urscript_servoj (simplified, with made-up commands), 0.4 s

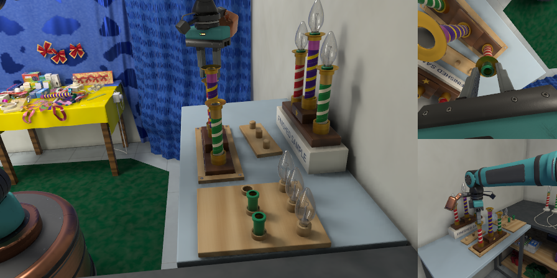R joints 2 14 83 -1 83 -56, 806 -35 197, 0 0 -100, -82 58 0, 32. Camera 739 -896 430, 5 89 -45, 99 -9 -6
servoj([0.0311, 0.2519, 1.4401, -0.0111, 1.4449, -0.9859])
rq_move(181)

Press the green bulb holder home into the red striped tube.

servoj([0.0308, 0.2504, 1.4209, -0.0122, 1.4647, -0.9856])
